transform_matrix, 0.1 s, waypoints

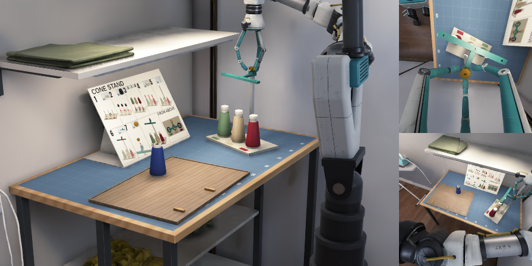R 492 -601 297, 0 0 -100, 83 -56 0, 35, tips 0 -24 199, 21 12 199, -21 12 200. Camera -316 1637 772, 40 -87 -30, -91 -42 0
matrix: 0.559 0.829 0.000 0.492 0.829 -0.559 0.005 -0.601 0.004 -0.002 -1.000 0.297; gripper: 0.035; thumb: 0.000 -0.024 0.199; index: 0.021 0.012 0.199; middle: -0.021 0.012 0.200

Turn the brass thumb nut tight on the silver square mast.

matrix: 0.562 0.827 0.004 0.492 0.827 -0.562 0.007 -0.601 0.007 -0.001 -1.000 0.297; gripper: 0.030; thumb: 0.000 -0.020 0.199; index: 0.017 0.010 0.199; middle: -0.017 0.010 0.200
